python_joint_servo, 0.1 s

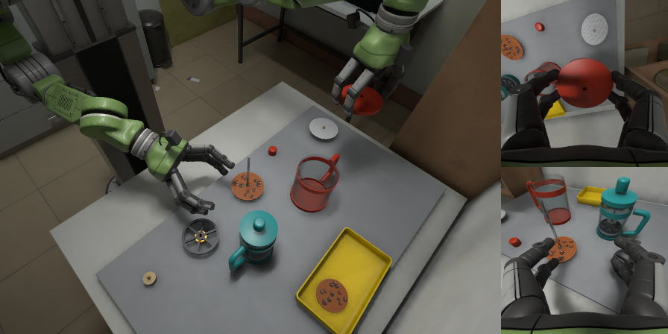R joints -6 -55 83 79 37 -55 80, 559 -72 80, 81 38 -45, 42 -91 1, 89, tips 18 -53 147, 18 52 147, -18 52 146, -18 -52 147. L joints 3 61 42 14 70 -159 -39, 673 232 214, 0 0 -100, 26 97 0, 73, tips 18 46 147, 18 -44 147, -18 -45 147, -18 46 147. Torso joints 683. Base. Camera 825 -265 600, -39 44 -81, 71 70 4
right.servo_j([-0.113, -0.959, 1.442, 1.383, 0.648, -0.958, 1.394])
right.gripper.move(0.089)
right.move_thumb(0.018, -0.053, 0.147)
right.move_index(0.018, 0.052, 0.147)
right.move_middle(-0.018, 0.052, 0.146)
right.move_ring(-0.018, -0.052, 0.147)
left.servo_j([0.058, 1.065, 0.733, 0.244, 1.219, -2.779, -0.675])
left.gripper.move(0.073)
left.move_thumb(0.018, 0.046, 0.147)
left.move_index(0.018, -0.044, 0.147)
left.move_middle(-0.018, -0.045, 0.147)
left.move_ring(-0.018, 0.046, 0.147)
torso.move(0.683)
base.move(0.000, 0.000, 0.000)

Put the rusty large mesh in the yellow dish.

right.servo_j([-0.168, -0.913, 1.517, 1.298, 0.706, -1.151, 1.436])
right.move_index(0.018, 0.053, 0.147)
left.servo_j([0.058, 1.067, 0.729, 0.246, 1.218, -2.778, -0.675])
left.gripper.move(0.059)
left.move_thumb(0.018, 0.039, 0.147)
left.move_index(0.021, -0.035, 0.147)
left.move_middle(-0.015, -0.032, 0.147)
left.move_ring(-0.015, 0.034, 0.147)
